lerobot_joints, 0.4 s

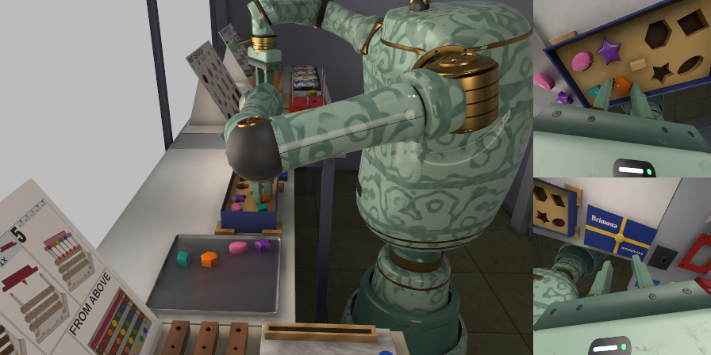R joints 122 66 -103 126 140 -112 66, 380 -281 1072, 0 0 -100, 50 -87 0, 36. L joints 86 18 -93 112 111 -107 96, 375 22 916, 0 0 -100, -53 -85 0, 31. Torso joints 324. Base. Camera 332 873 1367, 4 -90 -43, -100 -3 -1
{"right_j1.pos": 122.5, "right_j2.pos": 66.0, "right_j3.pos": -102.8, "right_j4.pos": 126.4, "right_j5.pos": 140.5, "right_j6.pos": -112.3, "right_j7.pos": 66.5, "right_grip.pos": 33, "left_j1.pos": 86.0, "left_j2.pos": 18.1, "left_j3.pos": -93.0, "left_j4.pos": 111.6, "left_j5.pos": 111.1, "left_j6.pos": -106.6, "left_j7.pos": 95.6, "left_grip.pos": 28, "t1.pos": 324.2, "forward.pos": 0.0, "left.pos": 0.0, "turn_left.pos": 0.0}

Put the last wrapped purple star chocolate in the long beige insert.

{"right_j1.pos": 122.5, "right_j2.pos": 66.0, "right_j3.pos": -102.8, "right_j4.pos": 126.4, "right_j5.pos": 140.6, "right_j6.pos": -112.3, "right_j7.pos": 66.6, "right_grip.pos": 33, "left_j1.pos": 91.0, "left_j2.pos": 22.0, "left_j3.pos": -91.4, "left_j4.pos": 116.1, "left_j5.pos": 117.2, "left_j6.pos": -108.2, "left_j7.pos": 98.7, "left_grip.pos": 39, "t1.pos": 324.1, "forward.pos": -0.1, "left.pos": 0.0, "turn_left.pos": 0.0}
